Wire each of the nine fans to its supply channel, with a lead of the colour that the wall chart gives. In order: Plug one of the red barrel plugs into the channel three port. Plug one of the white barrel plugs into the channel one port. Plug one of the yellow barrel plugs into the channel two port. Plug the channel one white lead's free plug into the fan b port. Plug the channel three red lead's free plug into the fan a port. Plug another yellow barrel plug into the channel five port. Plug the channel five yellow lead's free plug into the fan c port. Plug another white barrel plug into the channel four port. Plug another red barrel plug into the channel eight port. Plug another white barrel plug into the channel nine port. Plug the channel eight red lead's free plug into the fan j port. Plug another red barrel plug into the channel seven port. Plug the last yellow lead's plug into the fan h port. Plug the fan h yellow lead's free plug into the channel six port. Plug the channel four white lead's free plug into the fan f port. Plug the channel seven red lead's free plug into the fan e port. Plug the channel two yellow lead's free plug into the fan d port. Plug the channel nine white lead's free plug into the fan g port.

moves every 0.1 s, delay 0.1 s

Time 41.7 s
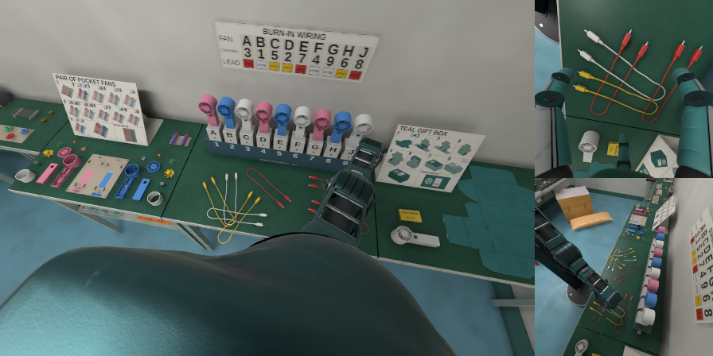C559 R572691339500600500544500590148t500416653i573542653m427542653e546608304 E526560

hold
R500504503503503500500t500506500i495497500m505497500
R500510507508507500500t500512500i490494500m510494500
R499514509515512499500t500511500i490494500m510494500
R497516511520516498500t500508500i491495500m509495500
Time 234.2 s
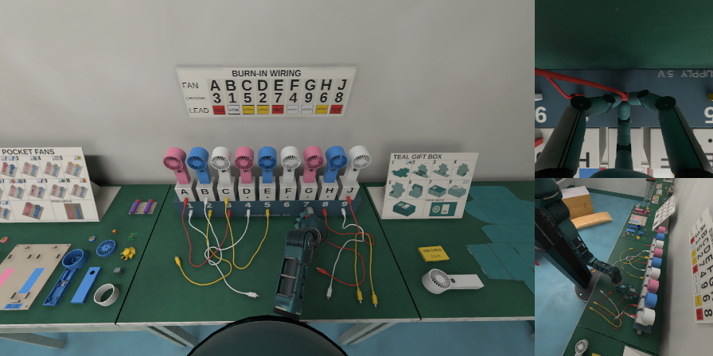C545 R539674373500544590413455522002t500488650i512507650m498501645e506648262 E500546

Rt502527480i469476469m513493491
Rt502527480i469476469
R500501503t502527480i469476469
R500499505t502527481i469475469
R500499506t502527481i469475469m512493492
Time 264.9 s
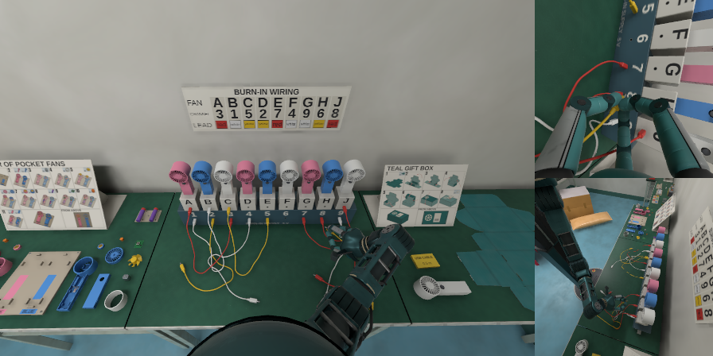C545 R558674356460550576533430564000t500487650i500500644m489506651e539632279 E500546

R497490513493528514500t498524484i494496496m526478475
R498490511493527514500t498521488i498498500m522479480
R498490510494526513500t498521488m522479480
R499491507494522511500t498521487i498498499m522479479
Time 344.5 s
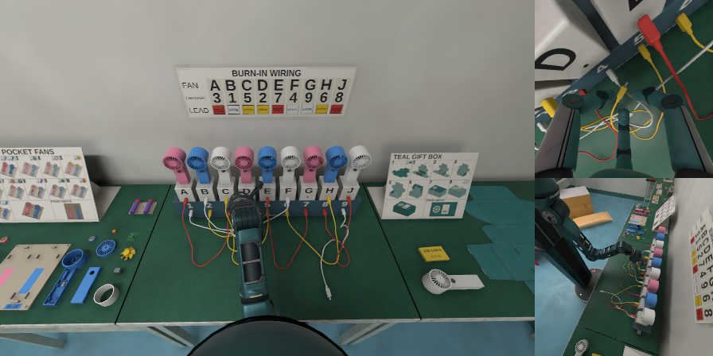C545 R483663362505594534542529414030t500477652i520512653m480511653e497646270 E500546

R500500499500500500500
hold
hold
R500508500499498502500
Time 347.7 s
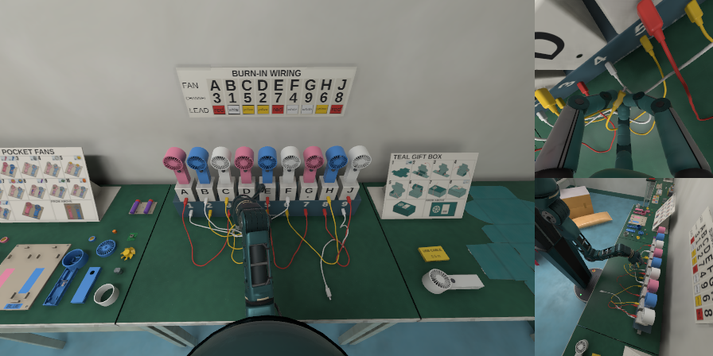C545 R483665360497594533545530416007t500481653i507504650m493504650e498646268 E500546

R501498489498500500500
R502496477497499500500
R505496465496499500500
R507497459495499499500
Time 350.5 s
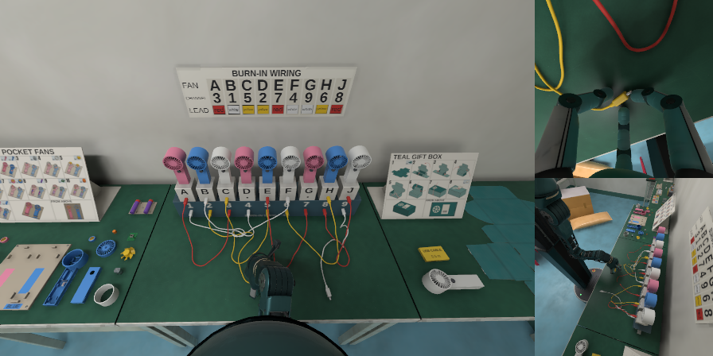C545 R497684313500600506551505414028t500473652i518510651m483510651e500649232 E500546

Rt500507497i494496497m505497498
Rt500513495i486492493m512493494
Rt500515494i483490491m515491492
Rt500508497i491495496m508495496
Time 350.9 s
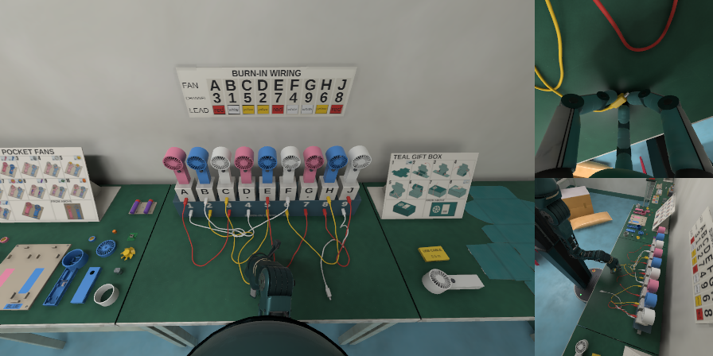C545 R497685313500600506551505414011t500481649i510506648m490506647e500649232 E500546

Rt500504499i499499501m500500501
Rt500502500i504502503m496502503
R500499501t500500501i506503503m494503503
Rt500499501i506503503m494502503
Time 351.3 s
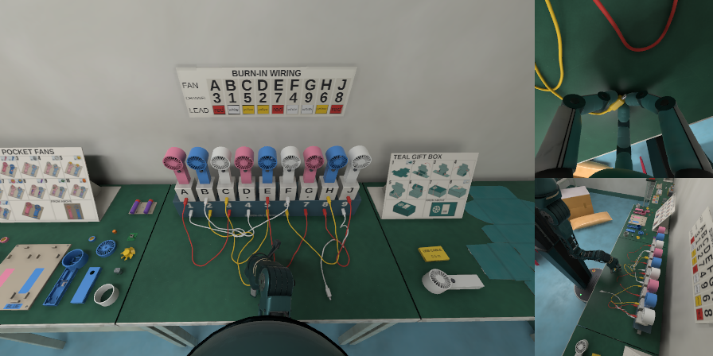C545 R497685313500600506551505414012t500481650i511506649m490506649e500649232 E500546

R500499500t500500501i501501501m498501502
Ri502501500m497502501
Ri502501500
R500499500t500499500i503502501m496502501
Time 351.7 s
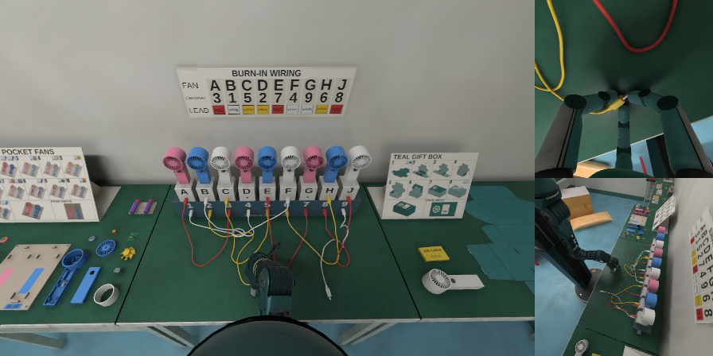C545 R497684313500600506551505414019t500480652i515508651m486508651e500649232 E500546

R500494500
R500488500i502501501
R500483500t500498501i503502501m497502501
R499480500500499499500t500498501
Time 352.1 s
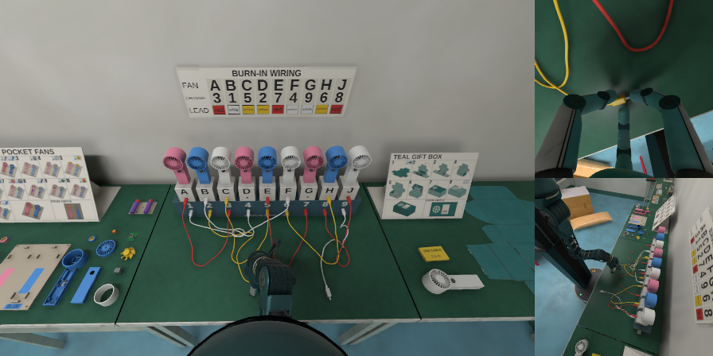C545 R497681313500600506551505414024t500479652i517510652m483510652e500650233 E500546

R494481501499498492500
R489485501499497483500
R484490500499496478500
R482493500500495475500
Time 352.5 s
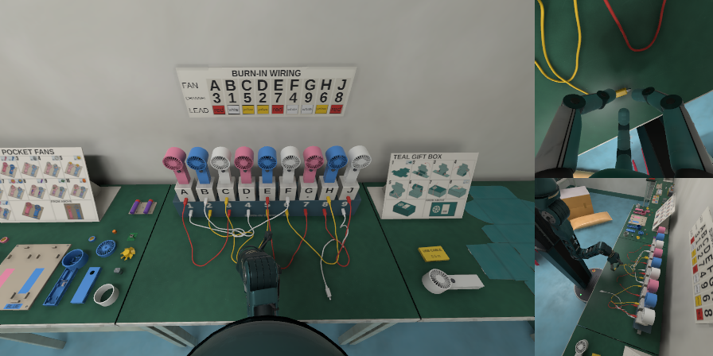C545 R494674313517598506554496416028t500478653i519511652m480511652e501650238 E500546

R481497499500495474500
R481500498501496473500
R481503497501496474500
R482505496501496476500
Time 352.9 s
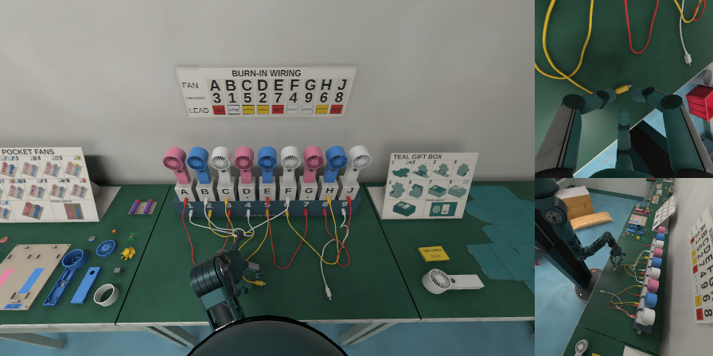C545 R487672312552585509554475419028t500478653i519511652m480511652e500650244 E500546

R486505496502496480500
R490504496502497485500
R495503498501499492500
hold
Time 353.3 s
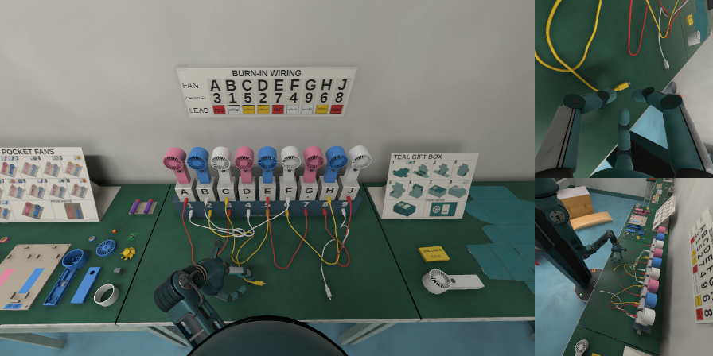C545 R482674311573567514549463421029t500478653i519511652m480511652e496650247 E500546

hold
hold
hold
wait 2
R500501500
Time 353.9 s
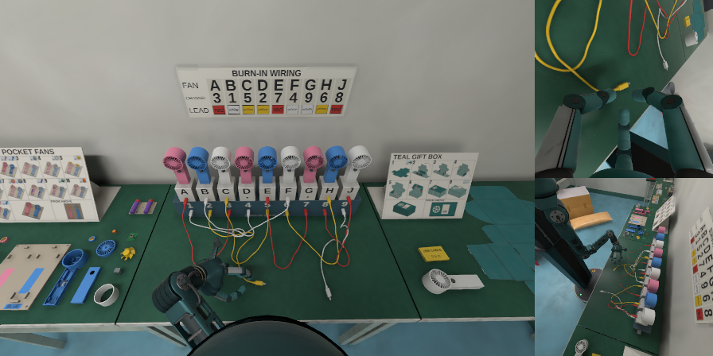C545 R482674311573567513549463421029t500478653i519511652m480511652e496650248 E500546

hold
hold
hold
R510503501500501500500
R521507503500503500500
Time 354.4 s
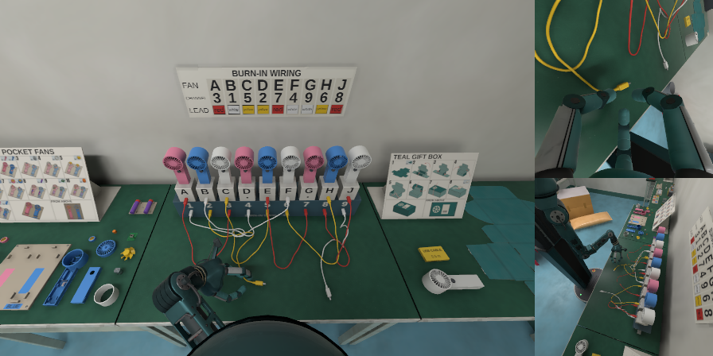C545 R482674311573567513549463421029t500478653i519511652m480511652e496650248 E500546

R526513504500505500500
R524516504500505500500
R516516502500504500500
R508514501
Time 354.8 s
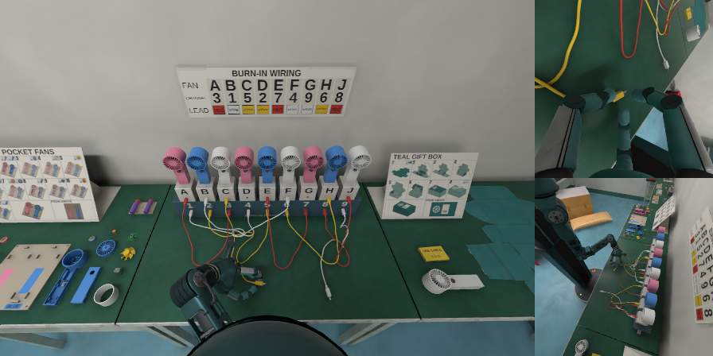C545 R492679313574567509544463418029t500478653i519511652m480511652e499650245 E500546

R502510501
R500507500
hold
Rt500501501i498499500m502499500
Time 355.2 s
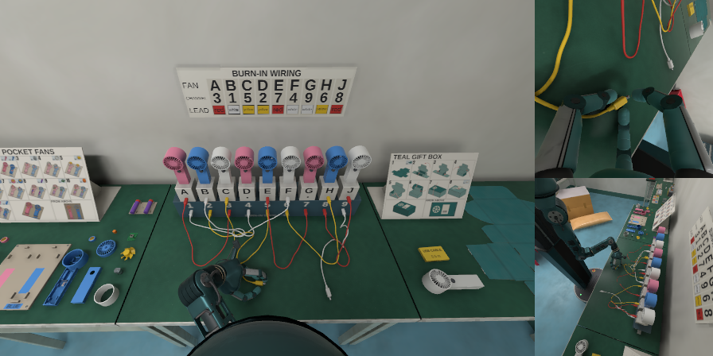C545 R494683313574567508542463417027t500479652i519511652m481511652e500650244 E500546

Rt500503501i496497500m503498501
Rt500503501
R501503499t500503501i496497500m503498501
Rt500505498i492495496m507496497
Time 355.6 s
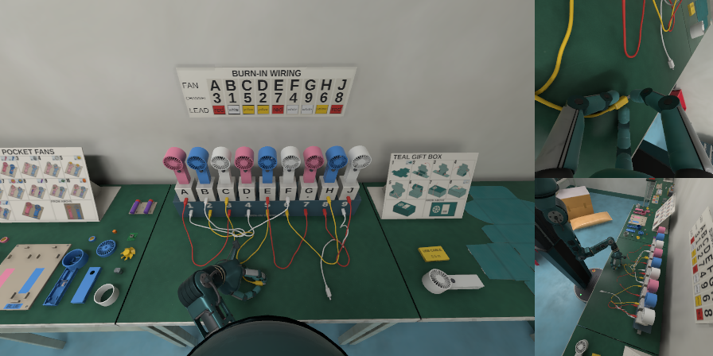C545 R494683313574567508543463417019t500483652i516509653m484509652e500650244 E500546

Rt500515492i480488487m519489488
R501501500t500521487i474485480m527484480
R500495500t500522486i479488483m528484478
R500488500t500519489i489494493m525485481
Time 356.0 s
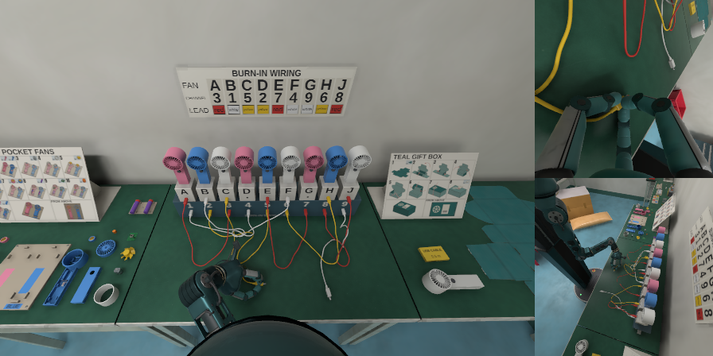C545 R494684313574567508543463417003t500487650i503501645m488507651e500650244 E500546

R500481500t500518490i492495496m523486483
R500478500m523485483
R500485500t500518489m523485482
Rm523485482
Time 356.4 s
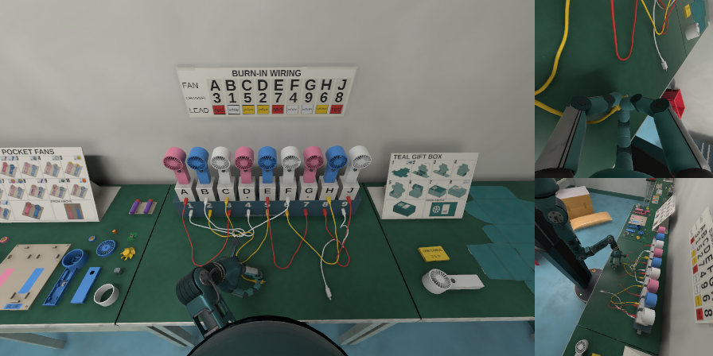C545 R494677313573567508543463417002t500487651i501501645m488507651e499650245 E500546

Ri493496495m523484482
Rm523484482
R500499501500499499500m523484482
R499494506500493499500t499519489i493496496m523484482
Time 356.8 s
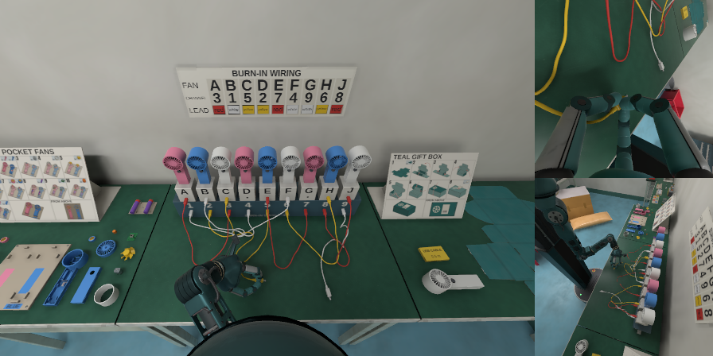C545 R494675313574567508543463417002t500487650i501501645m488507651e499650245 E500546

R498489513499486500500t499519489m523483482
R497485522499478500500t499519489m522483482
R496483529500473499500t499519489i494496496m522483482
R495483532501470498500t499520488i492495495m524481480
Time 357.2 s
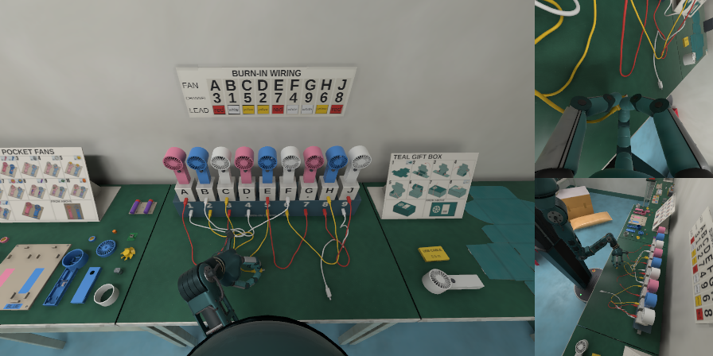C545 R493670320570567525561462431002t500488651i501501645m488507651e499650245 E500546

R494483534502469498500t499520487m524481480
R494484535502469498500t499520487m524481480
R493485535503469498500t499520488i494496496m523481481
R493486534504468497500t499519488i495497497m522481481
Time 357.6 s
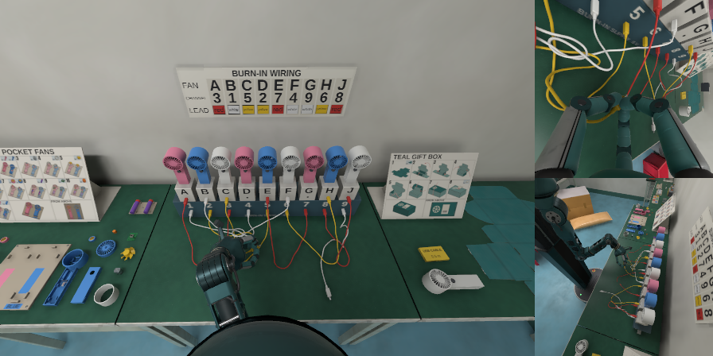C545 R490663336554564555584461463002t500488650i501501645m488507651e500650245 E500546

R493486533504468497500t499519488m522481481
R494487533505469497500t499521487i494496496m524480479
R494488533506469498500t499523484i491494493m527478475
R494489531507470498500t499523485i492495495m526478476
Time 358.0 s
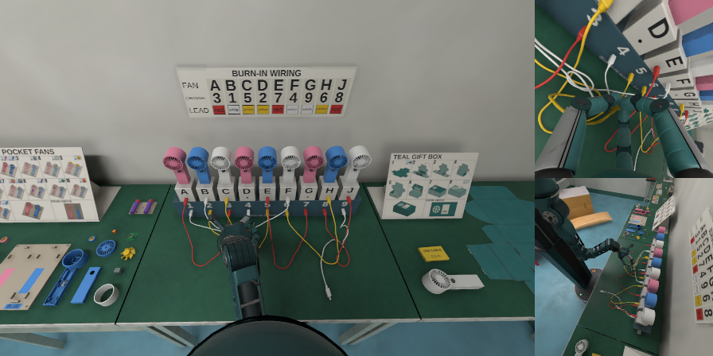C545 R486658351525558577591458501002t500488650i501501645m488507651e499650249 E500546

R494489529507471498500t499521487i495496497m524479479
R495491524506476498500t499520488i497498499m522480480
R497493517504482499500t499520488m522480480
R498496509502490500500t499520488m523479480
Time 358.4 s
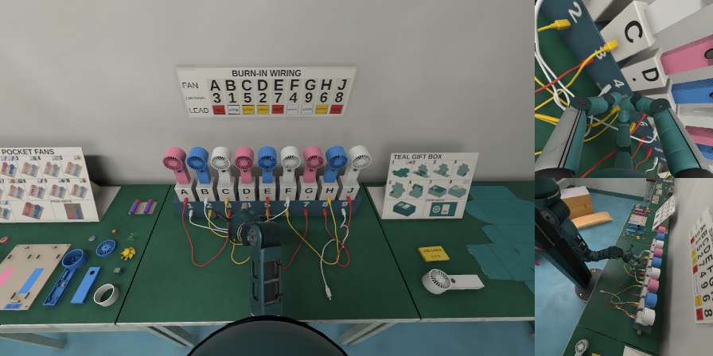C545 R483653362495550586583454531002t500488650i501501645m488507651e500649259 E500546

Rt499520488m523479480
Rt498520487m523479479
Rt498520487i497498498m523479479
R500501501501500500500t498520487i497498499m523479479
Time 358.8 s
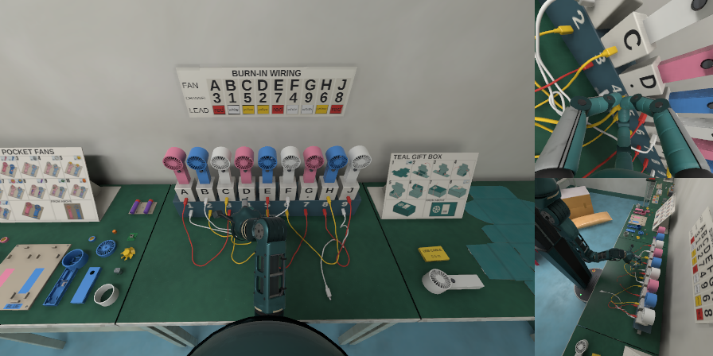C545 R482652364490549587581454536002t500488650i502501646m488507651e501648262 E500546

R500502507503499500500t498520487i498498499m523479479
R500503514505499499500t498520487i498498499m523478479
R500502516t498521487m523478478
R500501514503500500500t498521487i498498499m523478478
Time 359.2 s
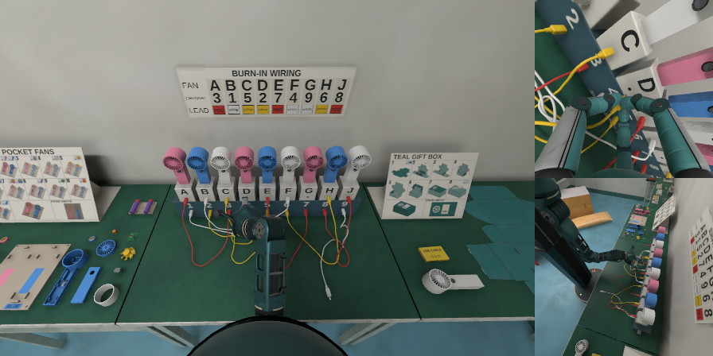C545 R482653368489545589581452534002t500488650i502501646m488507651e501648263 E500546

R500500511t498521487i499499500m523478478
R500500508t498521487i499499500m523478478
R500501505t498521487i499499500m523478478
R500502504t498521487m523478478
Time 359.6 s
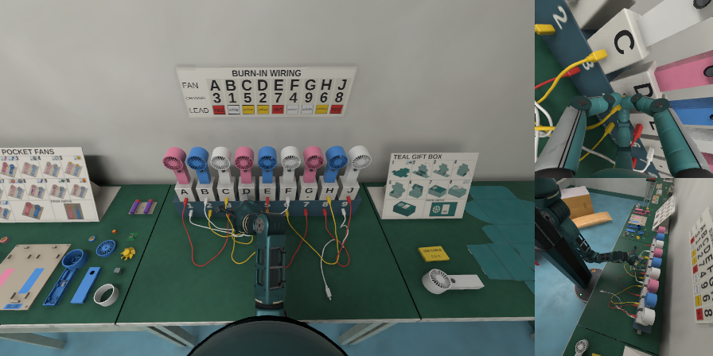C545 R482654372489543589581451533002t500488650i502501646m488507651e501647266 E500546

R500501506t498521486m523477478
R500499507t498522485i497498498m524477476
R500499506t498525483i493496495m527475472
Rt498527481i490494493m530474468
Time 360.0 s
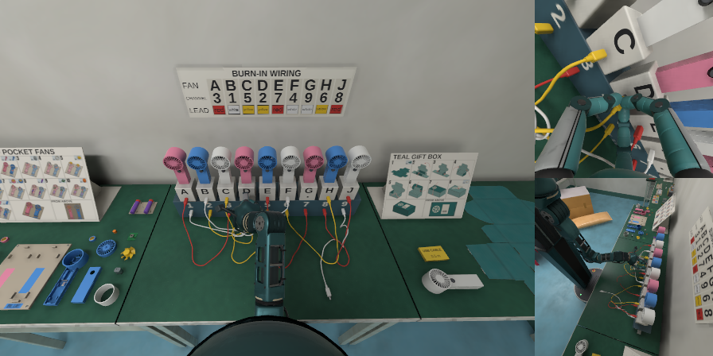C545 R482654373489544589581452534002t500488650i502501646m488507650e501647268 E500546

Rt498528480i489493492m532473466
Rt498527481m530474469
Rt498525482m529474469
R499500507t498525483m529474470
R499500509t498526482i490494493m529474470
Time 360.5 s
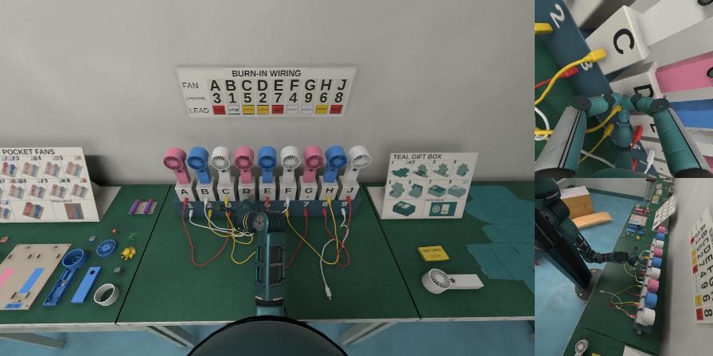C545 R482654374489544589581452534002t500489650i502501646m488507650e501647268 E500546

R499500511t498526482m529474470
R499501513t498526482m529474469
Rt498525483i491494494m529474470
R500501508t500524484i479488480m532481473
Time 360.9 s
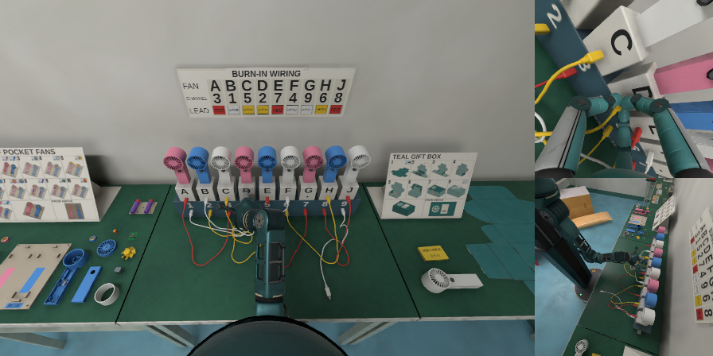C545 R482654376489544589581452534001t500489650i502501646m488507650e501646270 E500546

R500501504
R500501501
R500501498
R500501496
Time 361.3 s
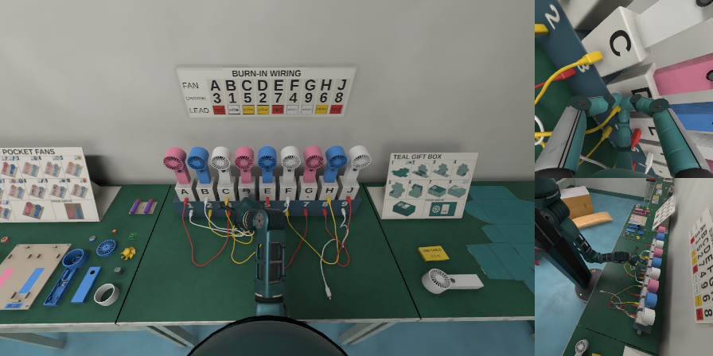C545 R482653375489543589581451533001t500488650i501501645m488507650e501646269 E500546

R500501496
Ri481489482m532481472
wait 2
R500501498t500513493i490494492m518489489
R500501499t500500499i499500500m501500500
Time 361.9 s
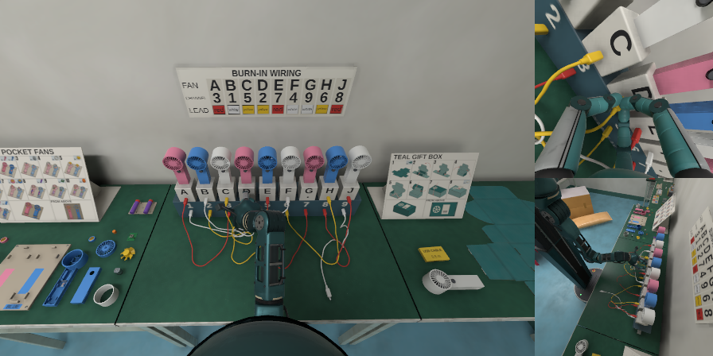C545 R482653374489543590581451533001t500488650i501500645m488507650e501647267 E500546

Rt500499500i501500500m499500500
Rt500499499i502501500m499501499
Rt500499499i503501500m499501499
Rt500498500i503502501m498501500
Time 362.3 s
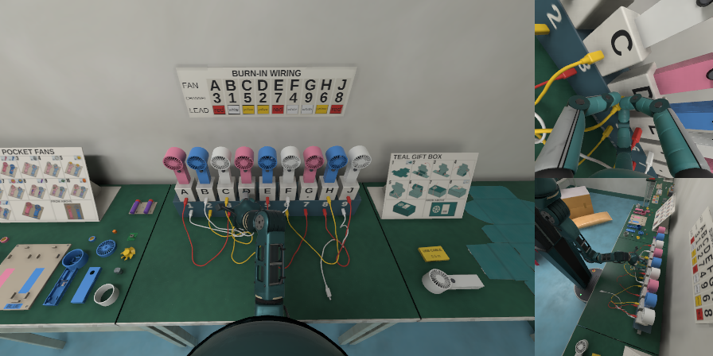C545 R482654374489543590581451533005t500486650i502501645m486508651e501646268 E500546

Rt500494502i510506504m495503501
Rt500492502i513507505m495503501
Rt500495502i512507505
Ri508505503m499501501
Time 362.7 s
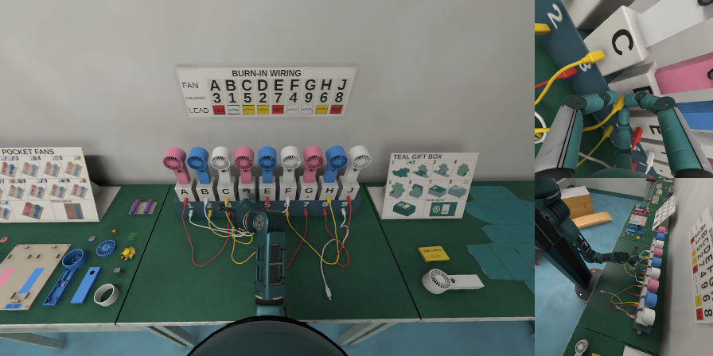C545 R482654374489543589581451533019t500480651i510506649m482510652e501647268 E500546

R500499499i505503502
R501497496i505503502
R502493491t500499500i505503502
R503487485
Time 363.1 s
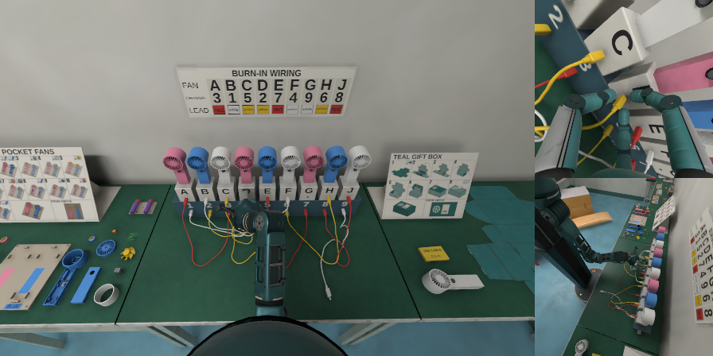C545 R482653373489543590581451533027t500478652i518510652m481511652e501647267 E500546

R503487486i501500500
R502493493
hold
hold
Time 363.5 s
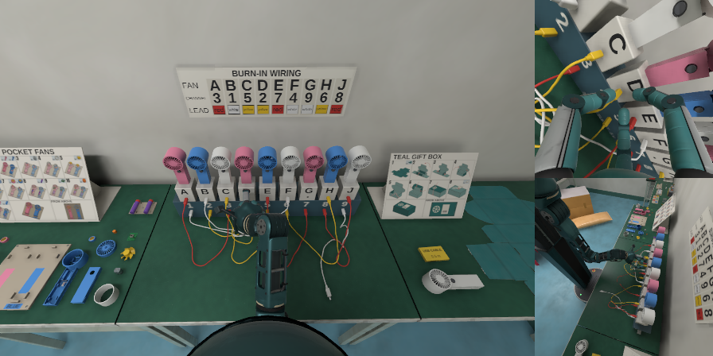C545 R484649368489543590581451533029t500477652i520512652m481511652e502647265 E500546

hold
R500498500
R500491499e500491500
R500483499e500482500
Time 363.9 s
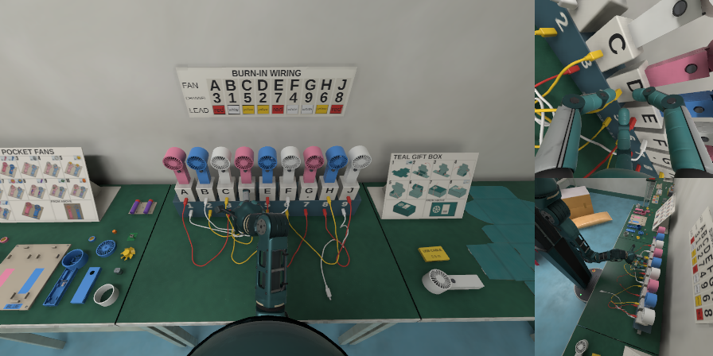C545 R484649368489543589581451533029t500477652i520512652m481511652e502647265 E500546

R500477500e500478501
R500475500e500478503
R500476500e500478502
R500481500e500479499
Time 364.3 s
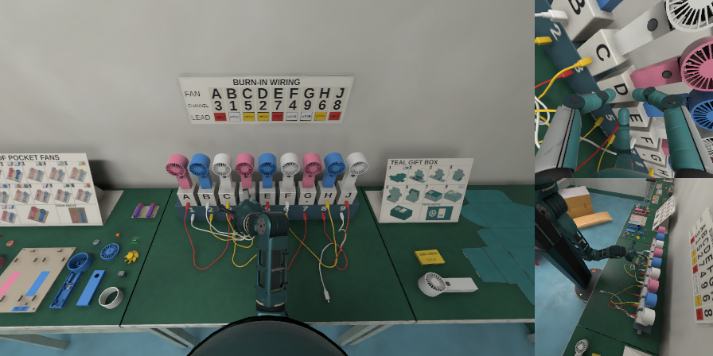C545 R484648368489543589581451533029t500477652i520512652m481511652e502647265 E500546

R500488500e500482497
hold
hold
hold
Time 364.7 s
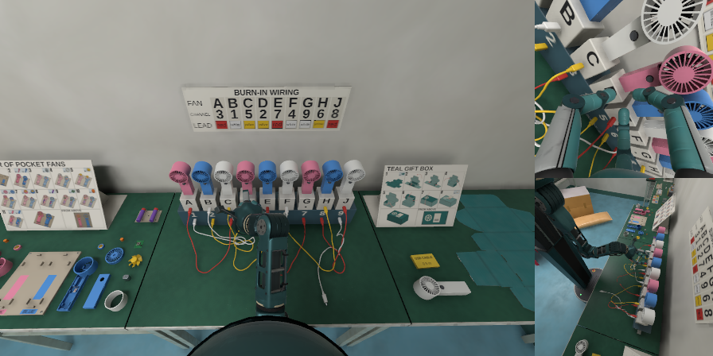C545 R484649368489543589581451533029t500477652i520512652m481511652e502647265 E500546

hold
hold
R504504497502494496500
R508510494503489492500
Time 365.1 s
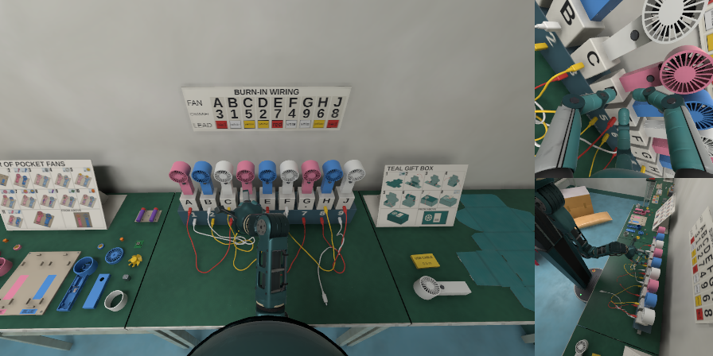C545 R484649368489543589581451533029t500477652i520512652m481511652e502647265 E500546

R514516490505484488500
R518518488506479485500
R520521487507477484500
R520521487507476484500
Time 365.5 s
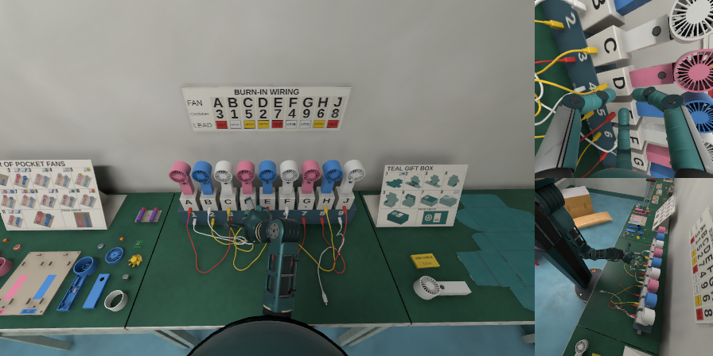C545 R489655364475540588562437546029t500477652i520512652m481511652e504648262 E500546

R520521486507476484500
R521520486507476484500
R521520485507475484500
R522519485506475484500
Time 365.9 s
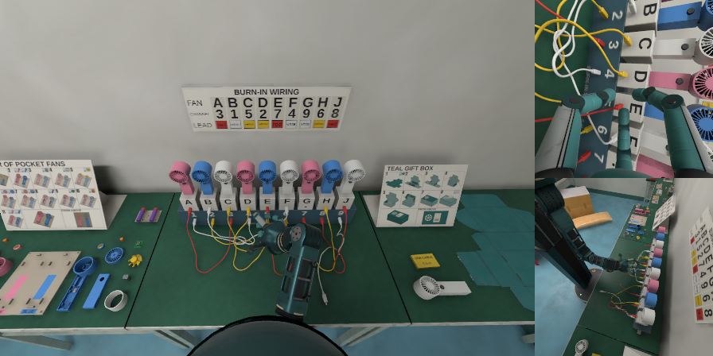C545 R497664358454539580527421554029t500477652i520512652m481511652e507648262 E500546

R522518485506475485500
R522518485506474485500
R522517484505474485500
R522516484504474485500
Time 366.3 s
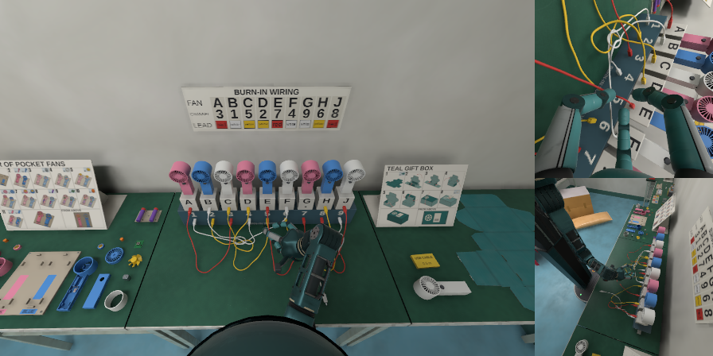C545 R506672351436544563489414549029t500477652i520512652m481511652e512646266 E500546

R522515484503473485500
R523513484502473485500
R522512483500473486500
R522511484498473486500
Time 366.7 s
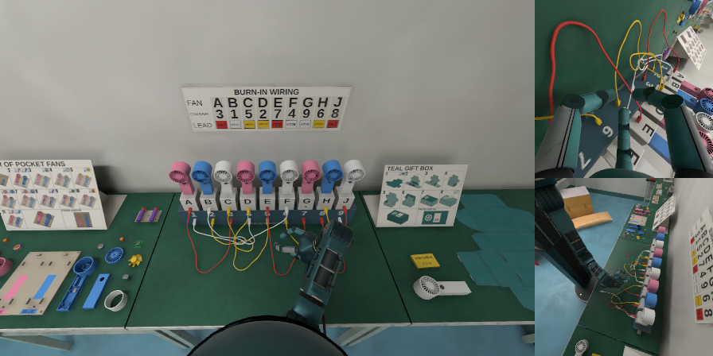C545 R515679343427556538454418533029t500477652i520512652m481511652e517644271 E500546

R521509485496473486500
R520507485494473487500
R519506485491473487500
R518505485490474487500
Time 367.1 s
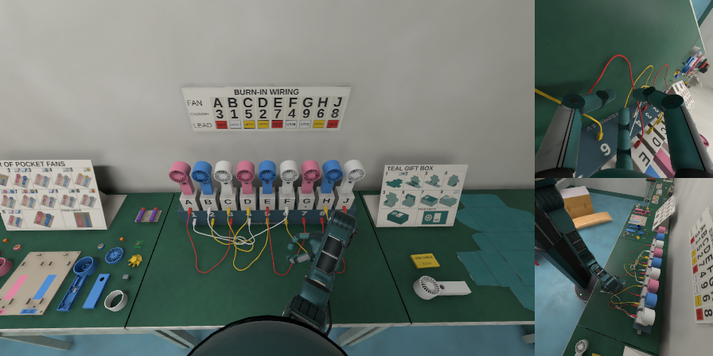C545 R525684336430571505430430514029t500477652i520512652m481511652e521640278 E500546

R517504486490474487500
R517504486489474487500
R517504486488475487500
R517504487488475487500
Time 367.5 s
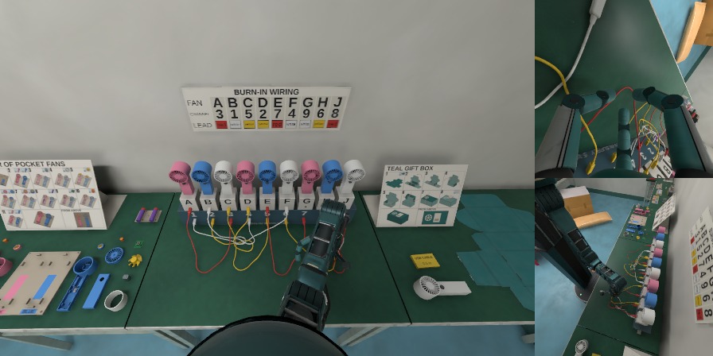C545 R533686328449581469417445493029t500477652i520512652m481511652e520637285 E500546

R516504487487475487500
R516504488487475488500
R516504489487476488500
R515504490487478489500
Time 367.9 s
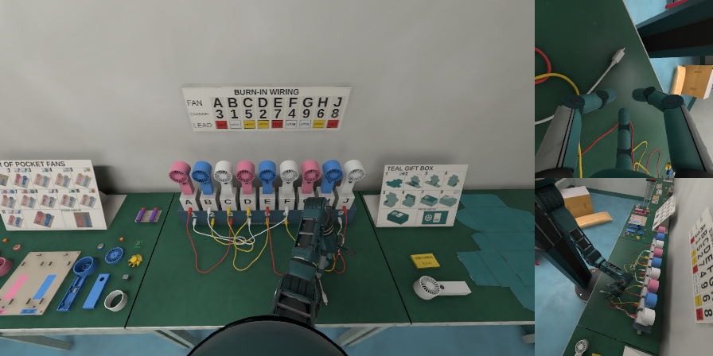C545 R541688322481578441414457471029t500477652i520512652m481511652e516636288 E500546

R511503492489482491500
R508502495491486493500
R505502497495492496500
hold
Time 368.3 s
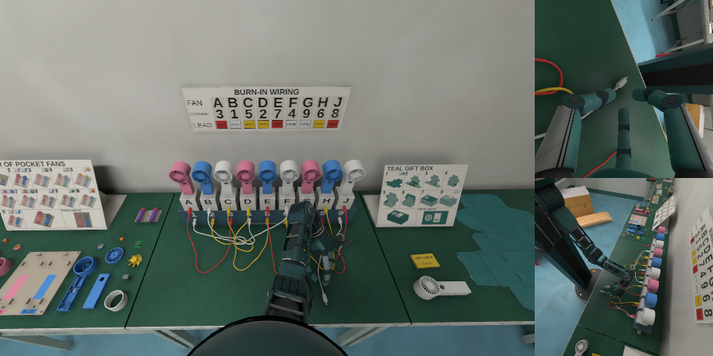C545 R547688318509568427419462455029t500477652i520512652m481511652e512636288 E500546

hold
hold
R501504490
R502508480500501500500
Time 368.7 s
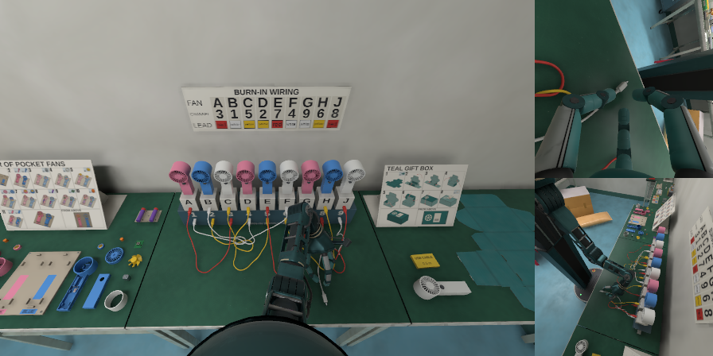C545 R548689318512567427420463453029t500477652i520512652m481511652e512637288 E500546

R502513475500502500500
R502516477
R502517485
R501514493
